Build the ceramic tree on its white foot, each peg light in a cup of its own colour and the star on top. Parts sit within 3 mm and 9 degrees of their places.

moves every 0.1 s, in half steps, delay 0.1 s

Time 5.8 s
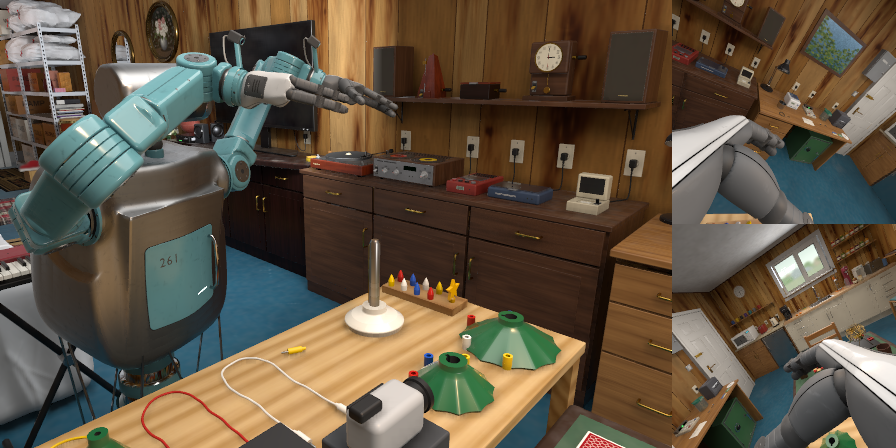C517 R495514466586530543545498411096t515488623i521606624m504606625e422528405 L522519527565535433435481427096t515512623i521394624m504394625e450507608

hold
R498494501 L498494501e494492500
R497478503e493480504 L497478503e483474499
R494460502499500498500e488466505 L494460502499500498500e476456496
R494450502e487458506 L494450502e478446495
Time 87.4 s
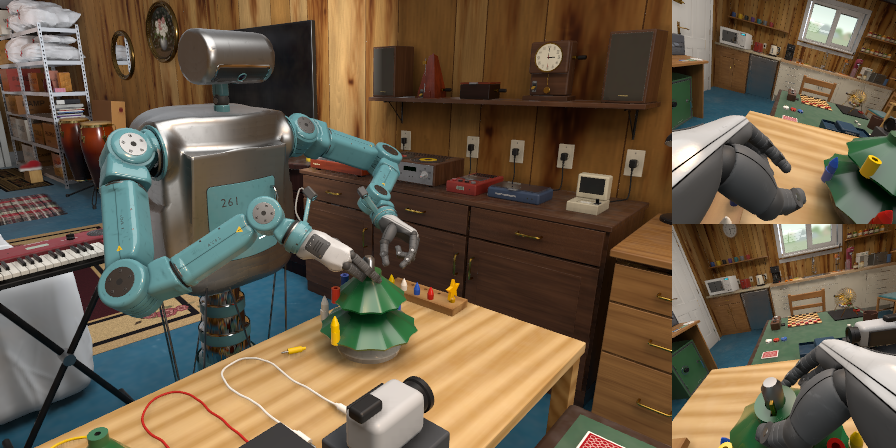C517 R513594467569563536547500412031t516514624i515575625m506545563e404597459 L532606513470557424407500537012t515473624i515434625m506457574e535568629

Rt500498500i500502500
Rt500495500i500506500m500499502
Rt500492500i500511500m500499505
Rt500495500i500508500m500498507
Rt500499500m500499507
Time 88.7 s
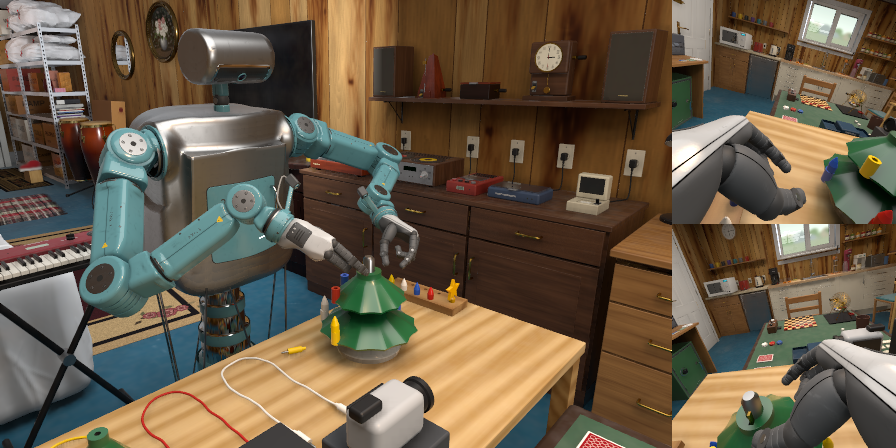C517 R505587463569563536547500412041t516508624i515586625m506543574e398594455 L532606512470557424407500537012t515473624i515434625m506457574e535568629

R496496498
hold
hold
R500494500 L500494500e495504504
R500480500e507500520 L500482500e485506506
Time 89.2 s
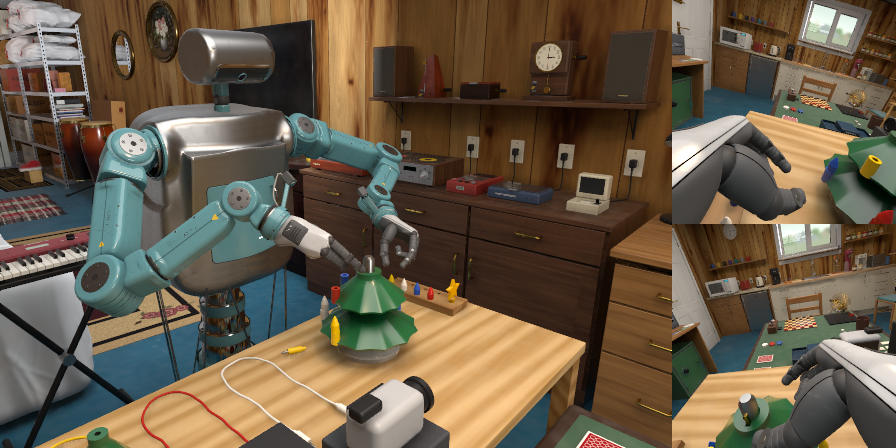C517 R504586462568563537547500412041t516508624i515586625m506543574e397593453 L532606513470557424407500537012t515473624i515434625m506457574e535568629

R500464503e513496538 L498466501e476502508
R500452503e514486542 L498452501e472496509
R498446501e516476538 L498444501e472494506
R499452498e514472532 L500450500e474492505
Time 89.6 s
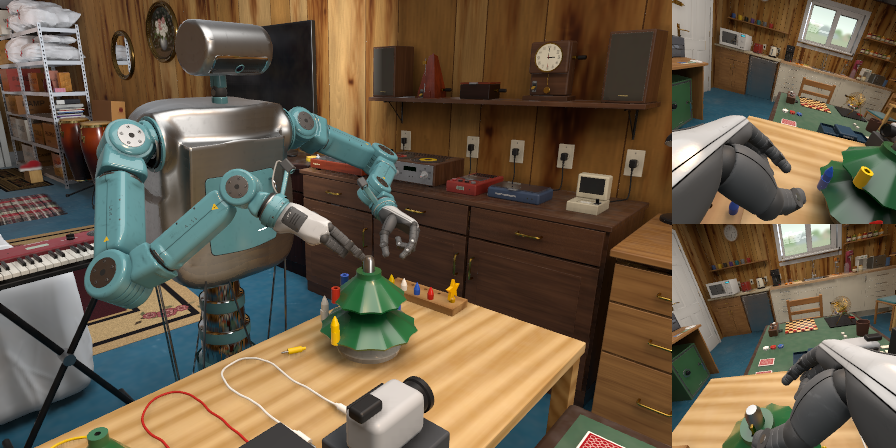C517 R504578463568563537548500412041t516508624i515586625m506543574e399591459 L531599513470557424407500537012t515473624i515434625m506457574e531568631

R502458499e510472530 L502456499e476492501
R502460499e509470528 L502460499e474492499
R500464500e509472531 L500464500e469496499
R500472500e504476535 L500474500e463504498
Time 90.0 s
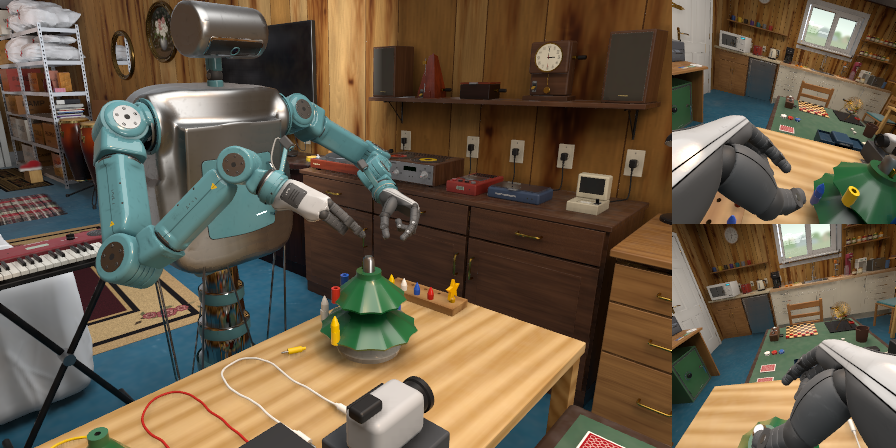C517 R504569462568563537547500412041t516508624i515586625m506543574e402585466 L532590512470557424407500537012t515473624i515434625m506457574e525566631

Re506492531 Le465518497
R502500499
hold
hold
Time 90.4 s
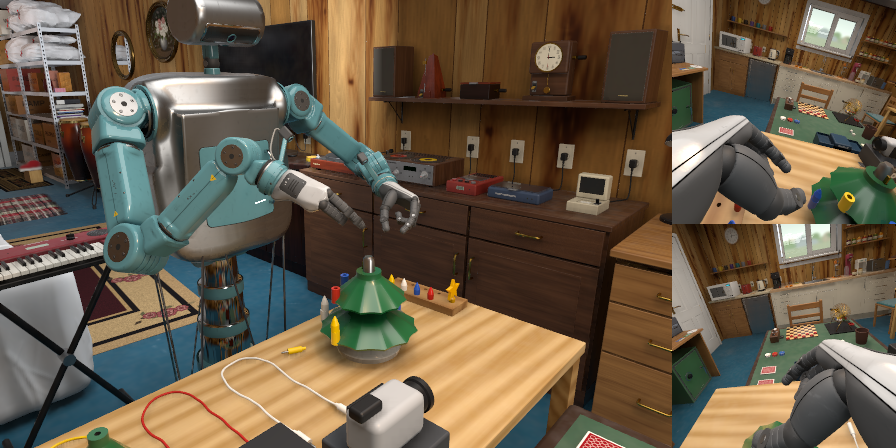C517 R504565462568563537547500412041t516508624i515586625m506543574e403582472 L532586513469557424407500537012t515473624i515434625m506457574e519568631

hold
R488508497 L498510511500498500500
R474520489502502499500 L500524523500494500500
R458534484502504499500 L499540538500488500500
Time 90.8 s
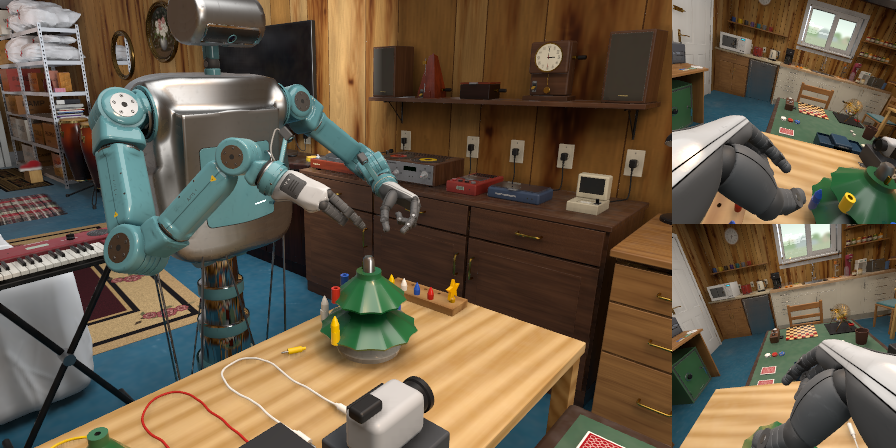C517 R503566462568563537547500412041t516508624i515586625m506543574e402583472 L532586513470557424407500537012t515473624i515434625m506457574e519568632

R444546480502504496500 L499552551500484500500
R433556475502504496500 L500564563500480500500
R427562473502504496500 L499570568500478500500
R425564471502504496500 L499574571500478500500
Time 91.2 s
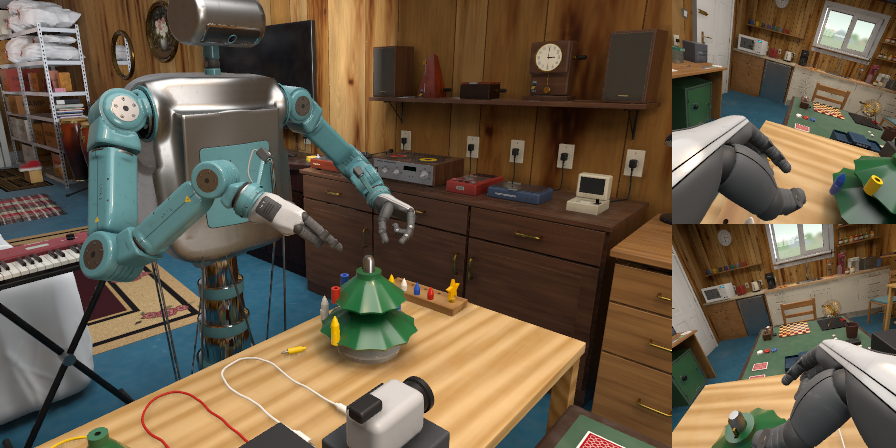C517 R494573458570561536545500411041t516508624i515586625m506543574e387587475 L532595522477557421404500528012t515473624i515434625m506457574e508571641

R425562471502504496500 L499572568500480500500
R432558474502506496500 L500566563502480499500
R443550478 L500556553502482499500
R460536483500502497500 L501542537500488500500
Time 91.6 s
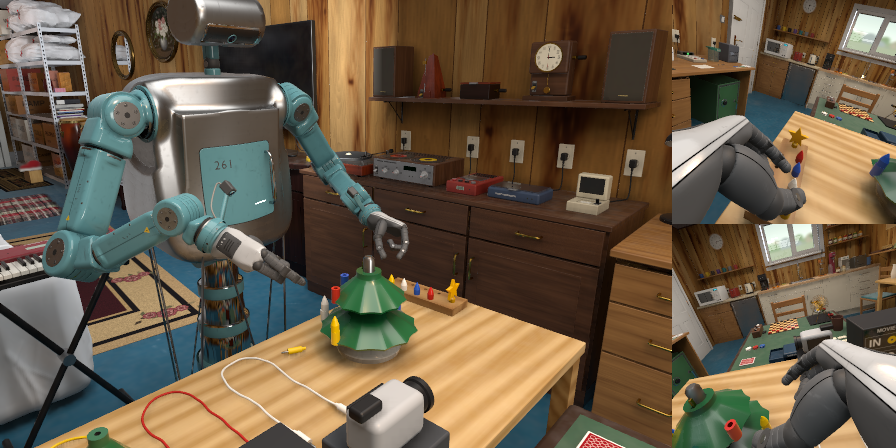C517 R476588452574558534542500409041t516508624i515586625m506543574e366588480 L532612538491557419401500511012t515473624i515434625m506457574e490576649

R474522489 L500526523501494502500
R489510496500502500500 L500512510501496502500
L500504503500498500500
R500500500
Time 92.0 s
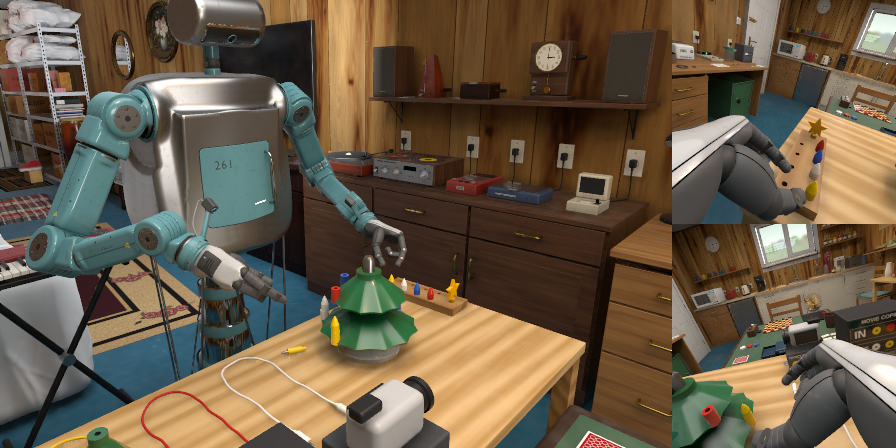C517 R470593449575557533541500409041t516508624i515586625m506543574e359587482 L533618544496558418400500505012t515473624i515434625m506457574e481578650

hold
L502500499
L503506490
L501514482
